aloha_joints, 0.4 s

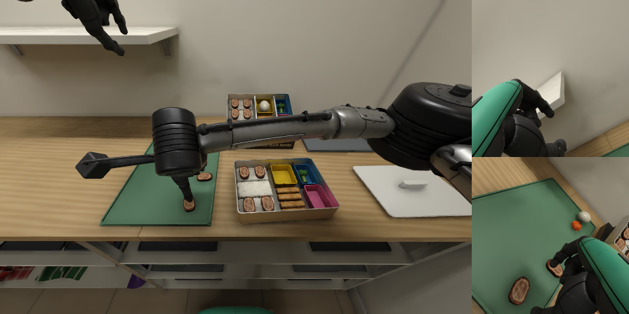R joints 103 13 -88 116 58 -87 87, 395 114 94, -1 1 -100, 96 29 0, 41, tips 15 9 124, 15 85 125, 6 44 74, -10 40 66, -21 39 60. L joints 128 69 -84 124 57 -72 60, 532 219 365, 59 0 -81, -81 -1 -59, 21, tips 16 -22 124, 15 -72 126, 6 -43 74, -10 -40 66, -21 -39 60. Torso joints 224. Base. Head 0 34. Camera 154 0 401, 74 -1 -67, -1 -100 0
[2.241, 1.204, -1.460, 2.163, 0.998, -1.250, 1.045, 0.21, 0.016, -0.022, 0.124, 0.015, -0.072, 0.126, 0.006, -0.043, 0.074, -0.010, -0.040, 0.066, -0.021, -0.039, 0.060, 1.795, 0.234, -1.544, 2.024, 1.015, -1.520, 1.517, 0.43, 0.015, 0.009, 0.124, 0.015, 0.085, 0.125, 0.006, 0.044, 0.074, -0.010, 0.040, 0.066, -0.021, 0.039, 0.060, 0.224, 0.000, 0.000, 0.000, -0.006, 0.591]

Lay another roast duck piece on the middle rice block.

[2.239, 1.206, -1.462, 2.164, 0.996, -1.248, 1.046, 0.21, 0.016, -0.022, 0.124, 0.015, -0.071, 0.125, 0.006, -0.043, 0.074, -0.010, -0.040, 0.067, -0.021, -0.039, 0.060, 1.780, 0.193, -1.568, 1.998, 0.985, -1.507, 1.512, 0.43, 0.015, 0.009, 0.124, 0.015, 0.085, 0.125, 0.007, 0.044, 0.074, -0.010, 0.040, 0.065, -0.021, 0.039, 0.060, 0.225, 0.000, 0.000, 0.000, -0.005, 0.590]
